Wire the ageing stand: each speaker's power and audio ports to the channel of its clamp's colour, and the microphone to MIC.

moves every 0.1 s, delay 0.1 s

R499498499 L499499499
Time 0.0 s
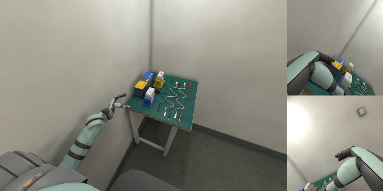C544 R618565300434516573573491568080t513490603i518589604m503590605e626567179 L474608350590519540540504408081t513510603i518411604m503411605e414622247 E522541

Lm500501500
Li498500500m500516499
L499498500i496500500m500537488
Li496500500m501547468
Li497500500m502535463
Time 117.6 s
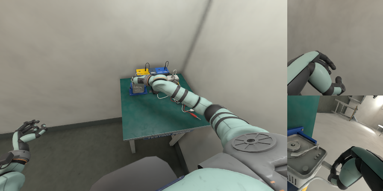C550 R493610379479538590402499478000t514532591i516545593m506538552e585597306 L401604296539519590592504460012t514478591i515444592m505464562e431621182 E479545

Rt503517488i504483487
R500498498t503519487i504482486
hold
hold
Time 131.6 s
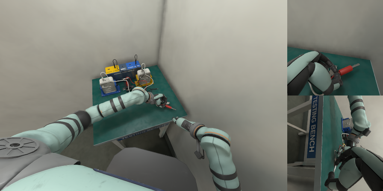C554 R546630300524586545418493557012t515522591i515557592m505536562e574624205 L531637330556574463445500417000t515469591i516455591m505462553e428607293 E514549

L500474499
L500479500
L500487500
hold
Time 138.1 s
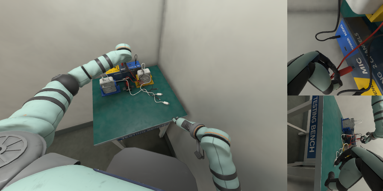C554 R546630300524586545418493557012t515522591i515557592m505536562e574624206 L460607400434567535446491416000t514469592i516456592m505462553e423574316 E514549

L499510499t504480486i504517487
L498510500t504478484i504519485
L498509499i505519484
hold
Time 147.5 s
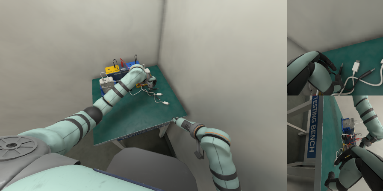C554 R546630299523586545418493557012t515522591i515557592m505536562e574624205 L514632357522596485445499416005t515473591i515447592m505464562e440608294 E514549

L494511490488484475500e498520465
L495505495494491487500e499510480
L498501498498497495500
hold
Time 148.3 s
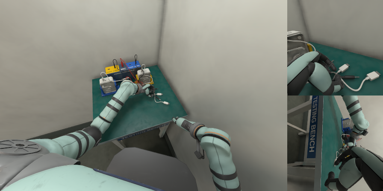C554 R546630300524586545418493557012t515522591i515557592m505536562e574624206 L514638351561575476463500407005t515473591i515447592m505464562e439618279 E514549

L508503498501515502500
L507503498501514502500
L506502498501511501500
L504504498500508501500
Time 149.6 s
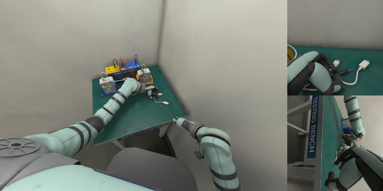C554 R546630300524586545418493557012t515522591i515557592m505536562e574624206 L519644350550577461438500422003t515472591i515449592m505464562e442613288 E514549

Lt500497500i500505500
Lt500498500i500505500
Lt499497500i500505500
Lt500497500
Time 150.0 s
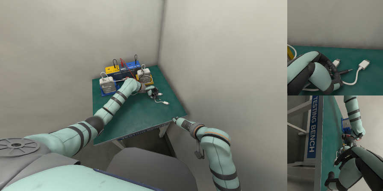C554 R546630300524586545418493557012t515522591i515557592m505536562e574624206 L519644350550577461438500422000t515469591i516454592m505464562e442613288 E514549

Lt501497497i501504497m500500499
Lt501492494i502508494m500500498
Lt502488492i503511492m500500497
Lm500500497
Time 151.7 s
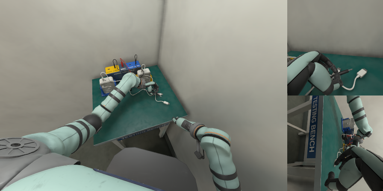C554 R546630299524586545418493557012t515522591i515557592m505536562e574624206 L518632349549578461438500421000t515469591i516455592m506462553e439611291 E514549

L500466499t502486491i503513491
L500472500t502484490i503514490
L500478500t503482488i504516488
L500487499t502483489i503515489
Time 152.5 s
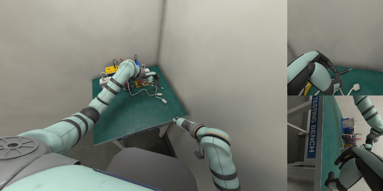C554 R546630299524586545418493557012t515522591i515557592m505536562e574624205 L519614349549578461438500421000t515469591i516455592m506462553e437606296 E514549

L500498499
hold
hold
hold
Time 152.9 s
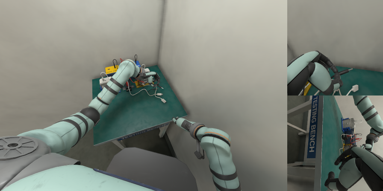C554 R546630299524586545418493557012t515522591i515557592m505536562e574624205 L519614349549577461438500421000t515469591i516455592m506462553e437606296 E514549

hold
hold
hold
L496499498502501501500
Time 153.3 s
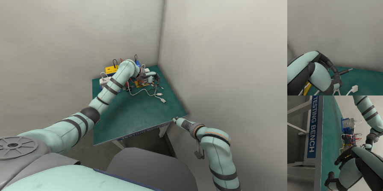C554 R546630299524586545418493557012t515522591i515557592m505536562e574624205 L519614349549577461438500421000t515469591i516455592m506462553e437606296 E514549

L486501497505502506500
L471502496510502514500
L455502497516499523500
L440500500522494533500t502489494i502509495
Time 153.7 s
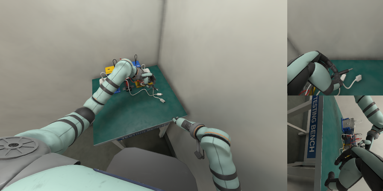C554 R546630299523586545418493557012t515522591i515557592m505536562e574624205 L509616349536588470437499422000t515469591i516455592m506462553e432605296 E514549

L427494504526488543500t502488492i502511493e452470510
L423485508526483548500t502486491i503512492e457457518
L428477510522482545500t502484490i503514490e470452522
L435471510517483540500t503483488i504516488e480452521
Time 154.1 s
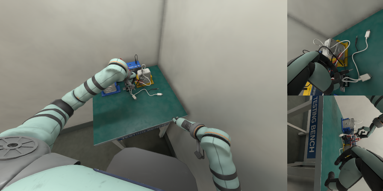C554 R546630300524586545418493557012t515522591i515557592m505536562e574624206 L472611353468594509460495409000t515469591i516455592m506462553e410588302 E514549

L441467509512485535500t503482487i504517487e485455518
L447463507508488530500e488458513
L455464505506492524500t503482488e487463507
L467470502504495516500e489471503
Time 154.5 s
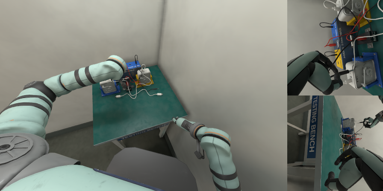C554 R546630299524586545418493557012t515522591i515557592m505536562e574624205 L449598356432572512478495403000t515469591i516455592m506462553e404574306 E514549

L482481500501497509500
hold
hold
Lt502486492i503513491
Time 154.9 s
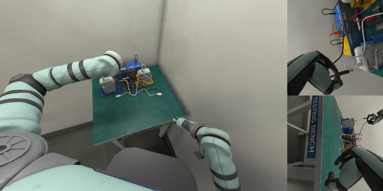C554 R546629299524586545418493557012t515522591i515557592m505536562e574624206 L442591357423563511482494402000t515469591i516455592m506462553e401566307 E514549

Lt501491495i502509494m500500499
L500498498
hold
Lm500500501
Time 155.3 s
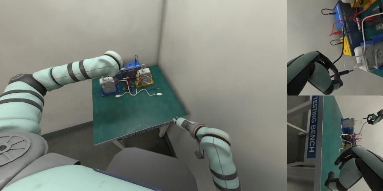C554 R546629299524586545418493557012t515522591i515557592m505536562e574624205 L442591357423563511482494402000t515469591i516455592m506462552e401566307 E514549

L500500501501500500500
L498505507504500499500
L497512512506500497500
L497519513506500497500
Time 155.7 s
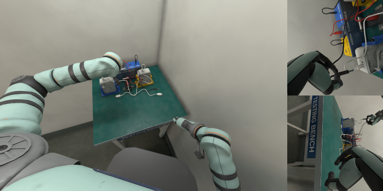C554 R546629299524586545418493557012t515522591i515557592m505536562e574624206 L441593359424564513482498402000t515469591i516455592m506462553e401567307 E514549

L497522510505500499500t501490494i502510493
L498519506t502488493i503512492
L500513502t501489494i502511493
Lt501491495i501509494
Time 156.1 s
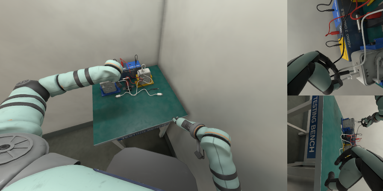C554 R546629299524586545418493557012t515522591i515557592m505536562e574624205 L440603364425564516482504402000t515469591i516455592m506462553e401572305 E514549

L500500498
Li501509494
Lt502493496
Lt502492496i500507496
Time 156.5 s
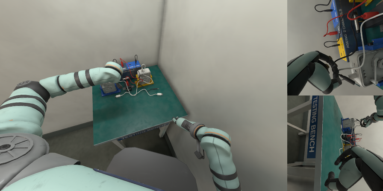C554 R546629299524586545418493557012t515522591i515557592m505536562e574624206 L440604364425564516482504402000t514466589i517459590m506462553e400572305 E514549

hold
L501498499t503490495i502509494
L502497499t503488494i502511493
Lt504487492i503512491
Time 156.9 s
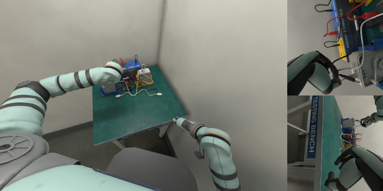C554 R546629299524586545418493557012t515522591i515557592m505536562e574624206 L441603364425564516482504402000t513465589i516458591m506462553e401572305 E514549

Lt504485491i503514489
L500499499t504483489i503516487
hold
L503496497
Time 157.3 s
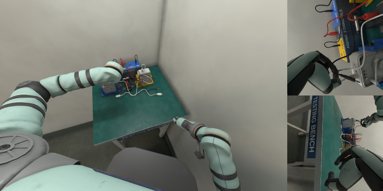C554 R546629299524586545418493557012t515522591i515557592m505536562e574624206 L441603364425564516482504402000t513465590i516458591m506462553e401572305 E514549

L506493495
L509492493
L509492493
L507494495
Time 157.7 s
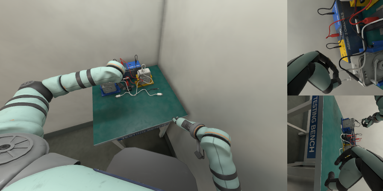C554 R546629299524586545418493557012t515522591i515557592m505536562e574624206 L443601362425564516482504402000t513465590i517458591m506462553e402573305 E514549

hold
Li503515487
Lt503488492i502511491m500500498
Lt503493495i502507494
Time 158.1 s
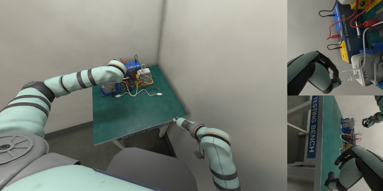C554 R546629299524586545418493557012t515522591i515557592m505536562e574624205 L445601361425564516482504402000t513465590i516458591m506462552e403574306 E514549

Lt502498498i501502498
Lt502500499i501500499
Li501499500m500501503
L501499496500502500500t501501500
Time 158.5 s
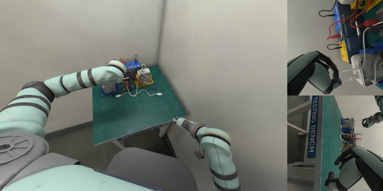C554 R546629299524586545418493557012t515522591i515557592m505536562e574624206 L445601361425564516482504402000t514466589i517457591m506462551e403574306 E514549

L502501491499505501500t500504500i499496500m500501505
L503503485499509503500t500509501i498490501m500500506
L504505480498514504500t500510501i498488501m499499506
L505507476497517505500m499500505
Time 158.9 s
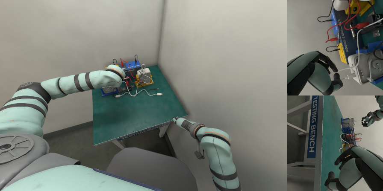C554 R546629299524586545418493557012t515522591i515557592m505536562e574624205 L446602357426562524471502404002t514472590i516450592m506463557e401573304 E514549

L505507475497517506500i499496500m500501504e486490492
L505507476498517505500t500501500
L505507477498517505500
L505508477497517506500t500499500i500501499
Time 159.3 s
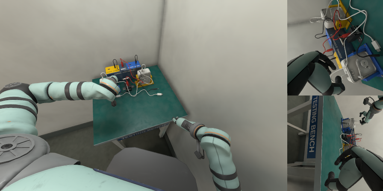C554 R546630300524586545418493557012t515522591i515557592m505536562e574624206 L448606347429557541447495416010t514477590i515444592m505464562e395570300 E514549

L504510480497517506500
L503514486497517505500i500501500
L502518492497517505500
L500521497497517505500
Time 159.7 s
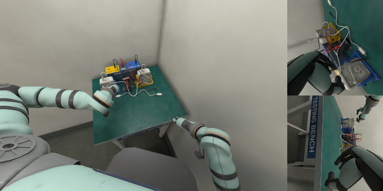C554 R546630300524586545418493557012t515522591i515557592m505536562e574624206 L450612341438554557427486433009t514476590i515445592m505464562e389566296 E514549

L499524503497517505500
L499526506497517505500
L499527508498517505500e497493498
L499526508498516505500
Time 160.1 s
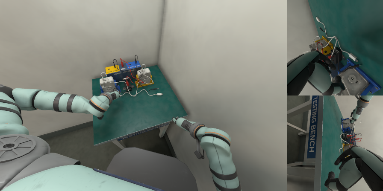C554 R546630300524586545418493557012t515522591i515557592m505536562e574624206 L450623343450551570414477455009t514476590i515445592m505464562e386563293 E514549

L499522506497514504500
L499518504497511503500
L499511503499508502500
L500506502499505501500
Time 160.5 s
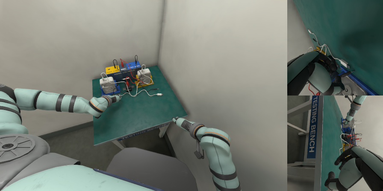C554 R546630300524586545418493557012t515522591i515557592m505536562e574624206 L450634346461550577408470473009t514476590i515445592m505464562e386563293 E514549

hold
hold
hold
L499498503502500501500
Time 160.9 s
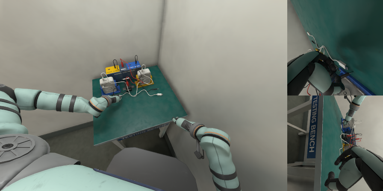C554 R546630300524586545418493557012t515522591i515557592m505536562e574624206 L450635347463551578408470476009t514476590i515445592m505464562e386562293 E514549

L498499508504501501500
L498499510504501501500
L498499509
L499498507502500500500
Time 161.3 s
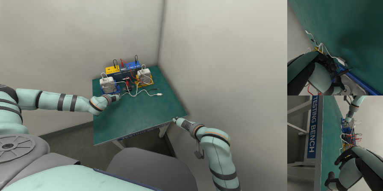C554 R546630300524586545418493557012t515522591i515557592m505536562e574624206 L449635351463547580408470476009t514476590i515445592m505464562e386563294 E514549

L499498505
L500498502
L500498500
hold
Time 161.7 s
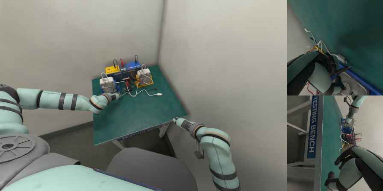C554 R546630300524586545418493557012t515522591i515557592m505536562e574624206 L448635353463546581408470475009t514476590i515445592m505464562e386563294 E514549

Lt501498500i500503500
Lt501496500i501505500
Li501505500
Lt500497500i500505500
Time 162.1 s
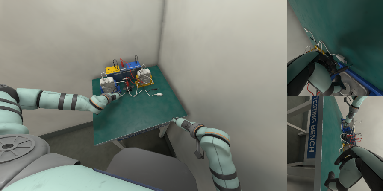C554 R546630300524586545418493557012t515522591i515557592m505536562e574624206 L448635353463546581408470475005t515474590i515449592m505464562e386563294 E514549

Lt500498500i500505500
Lt500498500i501505500
Lt500497500i501505499
Lt500496500
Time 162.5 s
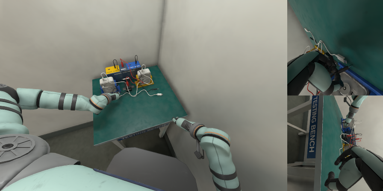C554 R546630300524586545418493557012t515522591i515557592m505536562e574624206 L448635353463546581408470475000t515471591i516454592m505464562e386563294 E514549

Lt500498499
Lt501494496i501506496m500500498
Lt501489493i502512492m500500497
Lt501488493i502512492
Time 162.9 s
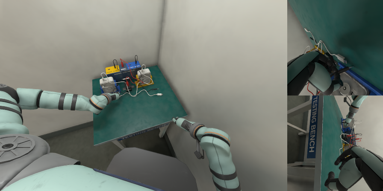C554 R546630300524586545418493557012t515522591i515557592m505536562e574624206 L448635353463546581408470475000t515469590i516456591m505464561e386563294 E514549

Lm500500497
Lt502490495m500500497
Lt502493498i501508496
Lt501497500i500505498m500500497
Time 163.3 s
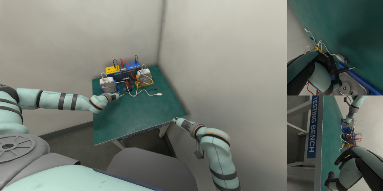C554 R546630300524586545418493557012t515522591i515557592m505536562e574624206 L448635353463546581408470475000t514468589i517457591m506464557e386563294 E514549

Lt501496499
Lm500500497
L501498499t502494497i502507495
L501495498500499500500t502492497i502509495m500499498
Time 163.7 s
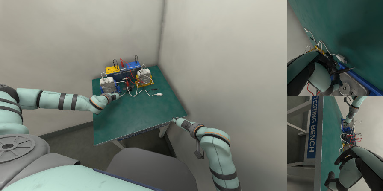C554 R546630300524586545418493557012t515522591i515557592m505536562e574624206 L448635353463546581408470475000t514469590i516456592m506464554e386563294 E514549

L501492497501497499500
L502487497503493498500m500499499
L503484496503491498500i502509494
L503484496503492498500
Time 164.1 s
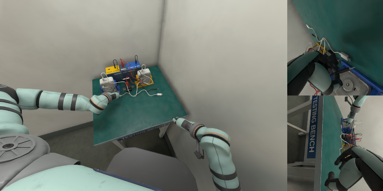C554 R546630300524586545418493557012t515522591i515557592m505536562e574624206 L449630352457545579410473466000t514469590i516457592m506462553e387564294 E514549

L502487496503493498500
L501492497
hold
hold
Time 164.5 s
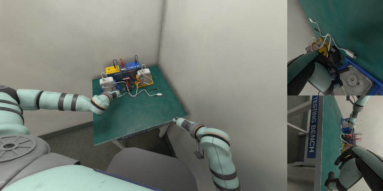C554 R546630300524586545418493557012t515522591i515557592m505536562e574624206 L449627351453544577412476460000t514469590i516457592m506462553e387565294 E514549

hold
L500503501498502498500i502508495
L499508502495505496500t501493497i501507495
L498511503493506494500i501507496e497489500
L498513504492507493500t501494498i500507496
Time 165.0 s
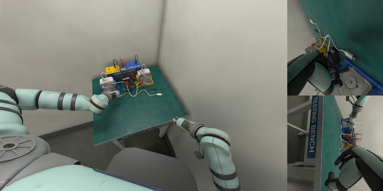C554 R546630300524586545418493557012t515522591i515557592m505536562e574624206 L449629352457548577410477464000t514469590i517457592m506462553e386564293 E514549

L499511503493506495500t502493497
L499506502495504497500t502495498i496504497
Lt502498499i496501498m500500502
L500499499t502502500i496495499m500500505
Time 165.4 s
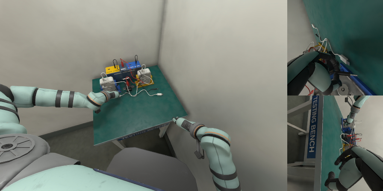C554 R546630300524586545418493557012t515522591i515557592m505536562e574624206 L448635353468558575405481474000t513468590i520458592m506462553e385560293 E514549

Lt501505500i498492499m500501509
Lt501505501i499491500
Li498494500
Lt500502500i499498500
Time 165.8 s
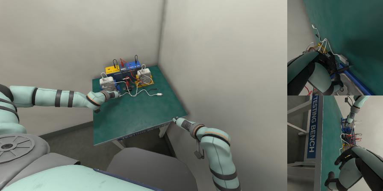C554 R546630300524586545418493557012t515522591i515557592m505536562e574624206 L448635353468559574405481474003t514472590i516449592m506463561e385560293 E514549

hold
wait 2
L501499498
L501499496
L502498496
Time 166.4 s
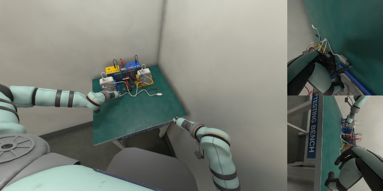C554 R546630300524586545418493557012t515522591i515557592m505536562e574624206 L448635353468559574405481474006t515474590i515447592m506463562e385560293 E514549

hold
hold
Lt500497500i500503500
Lt500495500i501505500
hold
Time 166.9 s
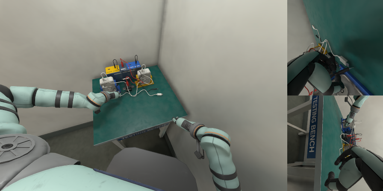C554 R546630300524586545418493557012t515522591i515557592m505536562e574624206 L449635352468559574405481474006t515474590i515448592m506463562e385561293 E514549

Li501505500
Lt500498500i500505500
Lt500498500i500505500
Lt500501500i500501500
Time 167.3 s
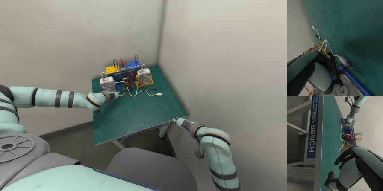C554 R546630300524586545418493557012t515522591i515557592m505536562e574624206 L449635352468559574405481474000t515469590i516454592m506463562e385561293 E514549

Lt501496498i501504497m500500499
Lt502491495i502508494m500500497
Lt502489493i502510493
Lm500500497
